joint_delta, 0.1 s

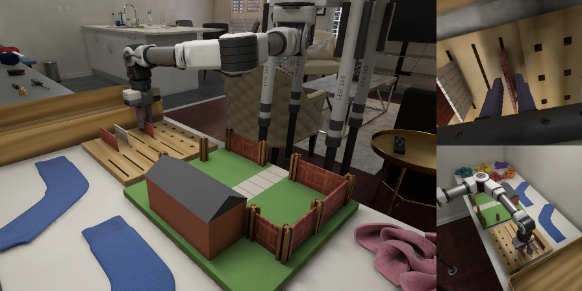R joints -14 90 96 102 92 85 7, 645 -301 60, 0 0 -100, -100 8 0, 20. Torso joints 603. Base. Camera 1141 483 406, -67 -60 -43, -67 74 0

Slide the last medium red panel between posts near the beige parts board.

R500500500500500500500480
